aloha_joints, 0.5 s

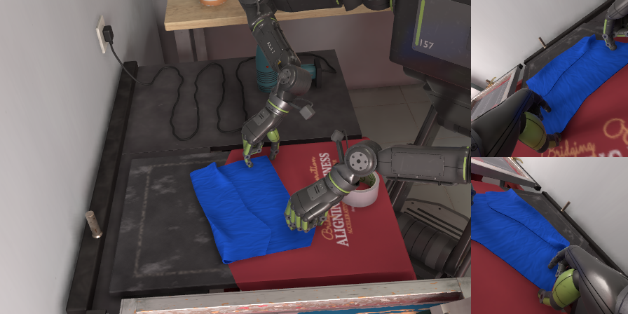R joints 62 67 -90 126 26 -74 97, 426 -285 16, 4 3 -100, 92 -40 3, 28, tips 15 17 124, 15 77 125, 6 43 74, -10 40 66, -21 39 59. L joints 75 16 -98 86 -132 47 -128, 524 -67 17, 1 -7 -100, -81 58 -5, 28, tips 14 -17 124, 15 -76 125, 6 -43 74, -10 -40 66, -21 -39 60. Torso joints 396. Camera 1164 428 946, -50 -55 -66, -68 72 -8
[1.317, 0.274, -1.704, 1.493, -2.308, 0.813, -2.238, 0.29, 0.014, -0.017, 0.124, 0.015, -0.076, 0.125, 0.006, -0.043, 0.074, -0.010, -0.040, 0.066, -0.021, -0.039, 0.060, 1.086, 1.165, -1.574, 2.194, 0.447, -1.298, 1.692, 0.29, 0.015, 0.017, 0.124, 0.015, 0.077, 0.125, 0.006, 0.043, 0.074, -0.010, 0.040, 0.066, -0.021, 0.039, 0.059, 0.396]

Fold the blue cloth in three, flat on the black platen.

[1.311, 0.275, -1.705, 1.494, -2.318, 0.812, -2.231, 0.05, 0.016, -0.032, 0.122, 0.016, -0.062, 0.123, 0.006, -0.043, 0.069, -0.010, -0.040, 0.061, -0.020, -0.039, 0.055, 1.081, 1.164, -1.577, 2.192, 0.442, -1.294, 1.695, 0.03, 0.016, 0.035, 0.121, 0.017, 0.060, 0.122, 0.006, 0.043, 0.071, -0.010, 0.040, 0.063, -0.020, 0.040, 0.056, 0.396]
